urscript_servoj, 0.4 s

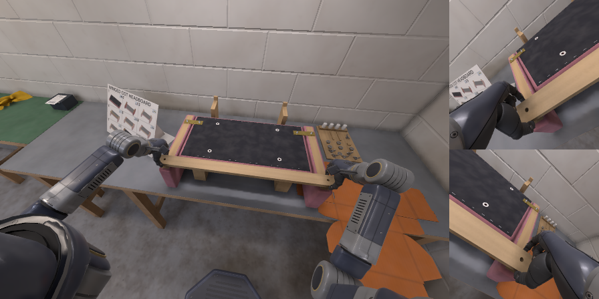R joints 24 23 -1 100 14 -88 -19, 507 -328 186, 0 0 -100, 100 0 0, 27, tips 14 18 124, 15 75 125, 7 45 63, -10 43 56, -22 42 51. L joints 77 60 -88 98 47 -61 21, 510 338 182, 0 0 -100, -100 1 0, 27, tips 16 -18 124, 15 -75 125, 6 -45 63, -10 -42 56, -22 -41 51. Torso joints 701. Base. Camera 111 13 740, 66 10 -75, 16 -99 0
servoj([0.4219, 0.3933, -0.0211, 1.7425, 0.2456, -1.5319, -0.3282]) # right
rq_move(183) # right
set_thumb([0.014, 0.018, 0.124]) # right
set_index([0.015, 0.075, 0.125]) # right
set_middle([0.007, 0.045, 0.063]) # right
set_ring([-0.010, 0.043, 0.056]) # right
set_little([-0.022, 0.042, 0.051]) # right
servoj([1.3428, 1.0398, -1.5335, 1.7152, 0.8225, -1.0675, 0.3711]) # left
rq_move(183) # left
set_thumb([0.016, -0.018, 0.124]) # left
set_index([0.015, -0.075, 0.125]) # left
set_middle([0.006, -0.045, 0.063]) # left
set_ring([-0.010, -0.042, 0.056]) # left
set_little([-0.022, -0.041, 0.051]) # left
set_torso([0.701])
set_base([0.000, 0.000, 0.0000])

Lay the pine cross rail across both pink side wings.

servoj([0.4206, 0.3695, -0.0213, 1.7275, 0.2448, -1.4936, -0.3366]) # right
rq_move(222) # right
set_thumb([0.015, 0.041, 0.119]) # right
set_index([0.018, 0.052, 0.120]) # right
set_ring([-0.010, 0.043, 0.055]) # right
set_little([-0.021, 0.042, 0.051]) # right
servoj([1.3477, 1.0156, -1.5509, 1.6971, 0.8023, -1.0431, 0.3610]) # left
rq_move(224) # left
set_thumb([0.017, -0.040, 0.119]) # left
set_index([0.018, -0.053, 0.120]) # left
set_middle([0.006, -0.044, 0.063]) # left
set_ring([-0.010, -0.042, 0.057]) # left
set_little([-0.021, -0.041, 0.051]) # left
